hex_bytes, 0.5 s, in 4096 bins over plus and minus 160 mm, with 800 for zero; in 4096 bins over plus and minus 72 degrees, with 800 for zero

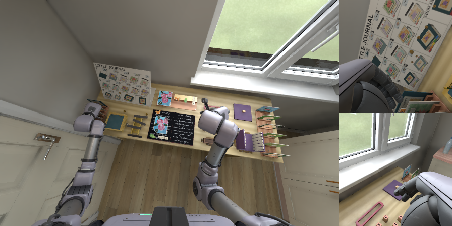R 234 571 237, -8 90 42, 98 0 17, 96, tips 15 -12 123, 26 105 124, 5 106 125, -16 106 122, -40 102 103. L -500 715 293, -53 82 19, -25 6 -97, 14, tips 15 -32 125, 22 -62 126, 5 -61 125, -11 -40 66, -27 -38 60. Base. Camera 1722, 0 93 37, 100 0 0

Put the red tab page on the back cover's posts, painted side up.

8008008008008008000008008008008008008008008008008008008008008008007C18708357CA7F07F0DA4800800800800800800800800800800800800800800800800800800
